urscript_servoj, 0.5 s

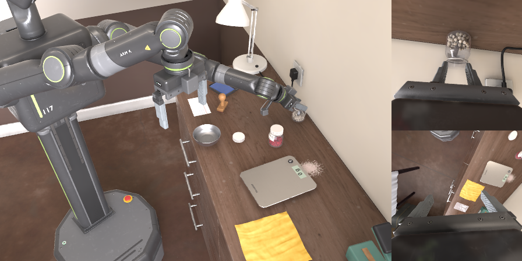R joints 116 -12 10 26 -115 37, 597 119 477, 0 0 -100, 0 100 0, 110. L joints 15 51 60 4 -53 64, 510 769 73, 32 72 -62, -91 41 0, 40. Torso joints 747. Camera 1159 -299 1038, -58 46 -67, 67 74 -7
servoj([2.0171, -0.2022, 0.1791, 0.4623, -2.0026, 0.6525]) # right
rq_move(0) # right
servoj([0.2543, 0.8981, 1.0475, 0.0779, -0.9325, 1.1194]) # left
rq_move(161) # left
set_torso([0.747])

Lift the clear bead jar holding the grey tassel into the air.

servoj([2.0176, -0.2023, 0.1780, 0.4623, -2.0020, 0.6523]) # right
servoj([0.2535, 0.8990, 1.0472, 0.0798, -0.9278, 1.1227]) # left
rq_move(175) # left
